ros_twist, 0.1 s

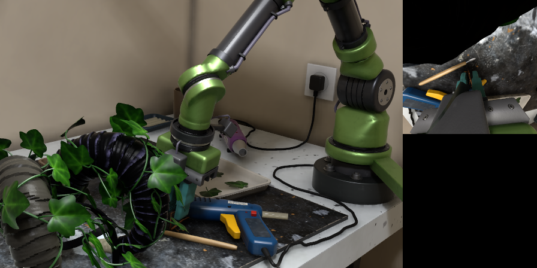R 376 225 790, 14 -16 -98, 79 -57 21, 14. Camera 410 1141 1194, -7 -96 -29, -100 6 5

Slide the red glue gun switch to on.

twist: {linear: {x: -0.001, y: 0.000, z: 0.045}, angular: {x: 0.03, y: -0.03, z: 0.00}}
gripper: {position: 0.014}
